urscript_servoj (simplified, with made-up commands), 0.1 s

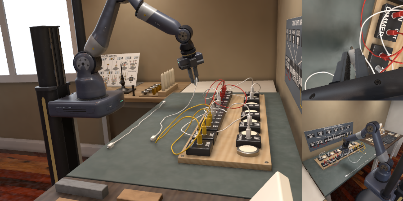R joints -10 38 84 15 49 60, 551 129 964, 13 22 -97, 85 48 22, 12. Torso joints 525. Base. Camera 815 -1194 1187, -34 91 -22, 94 33 -7
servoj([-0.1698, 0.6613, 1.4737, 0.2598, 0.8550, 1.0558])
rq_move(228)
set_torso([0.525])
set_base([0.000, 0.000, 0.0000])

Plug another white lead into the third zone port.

servoj([-0.1573, 0.6356, 1.4619, 0.0238, 0.8260, 1.0572])
rq_move(255)
set_base([0.000, 0.000, -0.0001])
